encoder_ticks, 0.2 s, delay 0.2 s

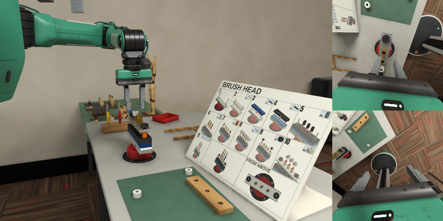R joints 98 38 -59 123 -63 115 -87, 396 -152 453, 0 0 -100, 0 -100 0, 110. L joints 86 62 -93 129 84 -86 1, 439 259 190, 0 0 -100, -92 -38 -1, 36. Torso joints 683. Base. Camera 574 -591 381, -4 97 -24, 100 4 -1
3165,2483,1373,3448,1329,3359,1055,110,3031,2748,987,3519,3005,1068,2054,36,683,0,0,2048

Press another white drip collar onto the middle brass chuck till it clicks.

3162,2484,1372,3453,1327,3356,1056,110,3003,2563,971,3466,2969,1079,2190,36,686,0,0,2048
